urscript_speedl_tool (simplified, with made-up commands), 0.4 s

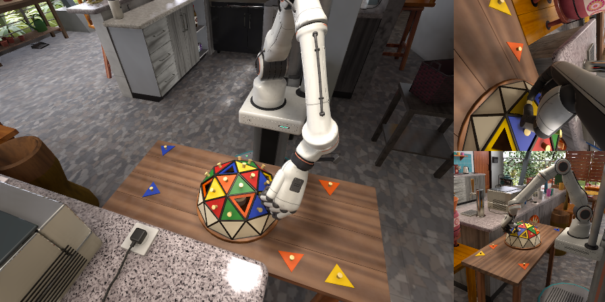R 117 669 439, -43 81 39, -19 35 -92, 1, tips 24 50 154, 26 80 156, 9 63 91, -15 59 82, -31 58 74. Base. Camera 789, -3 70 71, 100 4 0

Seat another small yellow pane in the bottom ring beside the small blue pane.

speedl(in_tool([-0.004, 0.000, 0.005, 0.00, 0.00, 0.00]), a=5)
rq_move(255)
set_thumb([0.000, -0.005, 0.003])
set_index([-0.001, 0.005, 0.003])
set_middle([0.000, 0.000, 0.000])
set_ring([0.000, 0.000, 0.000])
set_little([0.000, 0.000, 0.000])
set_base([0.000, 0.000, 0.000])
